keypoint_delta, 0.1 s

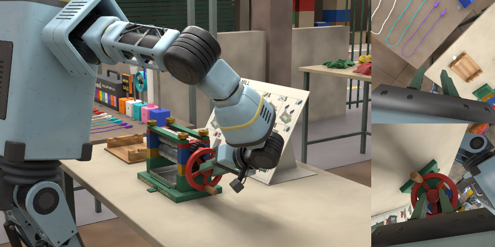R 54 448 1374, -64 43 64, -76 -49 -43, 29. L -376 225 2084, 0 100 -1, 86 0 -52, 38. Base. Camera 544, 0 23 97, 100 2 0

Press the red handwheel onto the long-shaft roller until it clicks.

R500500500509506504490494492 L500500500 B500500500
